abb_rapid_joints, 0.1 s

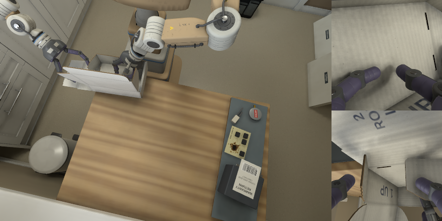R joints 61 61 -77 107 -39 7 -32, 410 -195 881, 25 70 -67, -94 33 0, 78, tips 0 -49 146, 0 45 147. L joints 82 13 -102 103 -46 -24 -106, 374 -29 852, 24 -49 -84, -14 -87 47, 19, tips 0 20 146, 0 -15 144. Torso joints 493. Base. Camera 703 215 1547, -28 -2 -96, -21 98 5
T_ROB_R: MoveAbsJ [61.3,61.0,-77.4,106.7,-38.8,7.4,-31.9], vmax, fine, tool0;
T_ROB_R: g_MoveTo 77.9;
T_ROB_R: Set_thumb [0.0,-49.1,146.4];
T_ROB_R: Set_index [0.0,45.4,146.8];
T_ROB_L: MoveAbsJ [81.7,13.4,-101.7,103.3,-45.8,-24.0,-105.6], vmax, fine, tool0;
T_ROB_L: g_MoveTo 19.0;
T_ROB_L: Set_thumb [0.0,20.1,146.4];
T_ROB_L: Set_index [0.0,-15.5,144.4];
Set_torso [493.0];
Set_base [0.0,0.0,0.0];

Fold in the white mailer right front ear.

T_ROB_R: MoveAbsJ [67.1,55.8,-81.3,98.9,-43.9,16.8,-39.5], vmax, fine, tool0;
T_ROB_R: g_MoveTo 84.9;
T_ROB_R: Set_thumb [0.0,-51.6,146.3];
T_ROB_R: Set_index [0.0,51.6,146.8];
T_ROB_L: MoveAbsJ [80.2,13.7,-102.6,102.1,-44.1,-24.0,-107.7], vmax, fine, tool0;
T_ROB_L: g_MoveTo 64.0;
T_ROB_L: Set_thumb [0.0,20.2,146.4];
T_ROB_L: Set_index [0.0,-60.5,148.5];
Set_torso [491.3];
Set_base [0.1,0.0,0.0];
